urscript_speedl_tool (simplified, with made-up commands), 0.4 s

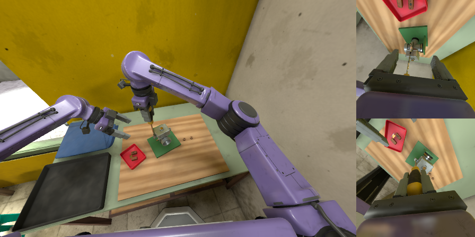R -124 368 351, 0 100 0, 20 0 98, 30. L -240 444 343, 63 77 13, -21 0 98, 85. Base. Camera 643, 0 74 67, 100 0 0

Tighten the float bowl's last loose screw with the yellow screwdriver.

right: speedl(in_tool([0.003, -0.003, 0.000, 0.01, 0.00, 2.24]), a=5)
right: rq_move(255)
left: speedl(in_tool([0.000, 0.000, 0.000, 0.00, 0.00, 0.00]), a=5)
left: rq_move(24)
set_base([0.000, 0.000, 0.000])
